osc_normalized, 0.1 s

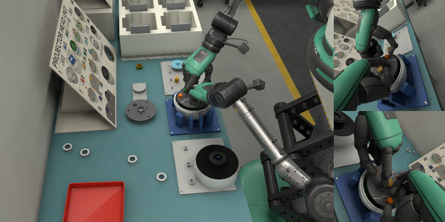R 441 -33 882, 0 1 -100, 75 66 0, 10, tips 18 29 106, 18 65 108, 7 43 74, -10 40 66, -21 39 59. L 418 61 884, 6 -10 -99, -43 90 -12, 0, tips 33 -78 94, 29 -111 121, 5 -40 64, -10 -37 59, -22 -37 54. Base. Camera 502 860 1672, 3 -71 -71, -100 -4 0

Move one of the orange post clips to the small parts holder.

[0.000, 0.000, 0.000, 0.000, 0.000, 0.000, 0.82, 0.000, 0.013, 0.000, 0.000, -0.016, 0.000, 0.000, 0.000, 0.000, 0.000, 0.000, 0.000, 0.000, 0.000, 0.000, 0.000, 0.000, 0.000, 0.000, 0.000, 0.000, 1.00, 0.000, 0.000, 0.000, 0.000, 0.000, 0.000, 0.000, 0.000, 0.000, 0.000, 0.000, 0.000, 0.000, 0.000, 0.000, 0.000, 0.000, 0.000]
